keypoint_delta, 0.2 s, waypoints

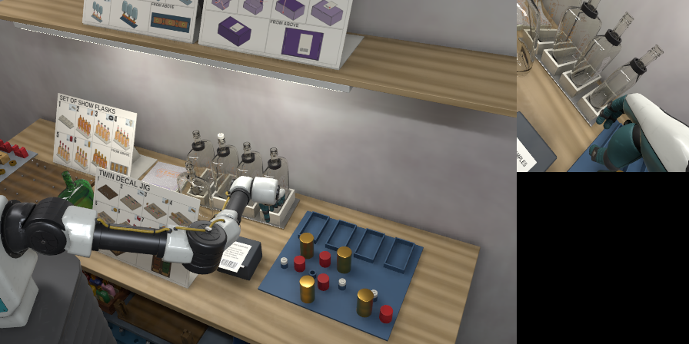R -60 1162 1160, 0 100 0, 10 0 99, 34, tips 15 22 124, 24 71 126, 6 71 125, -10 40 66, -21 39 59. Base. Camera 1328, -5 65 76, 100 8 0

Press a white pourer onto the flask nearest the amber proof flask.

R522530457498499504500500495t500500500i500501500m500501500r500500500l500500499 B501500500
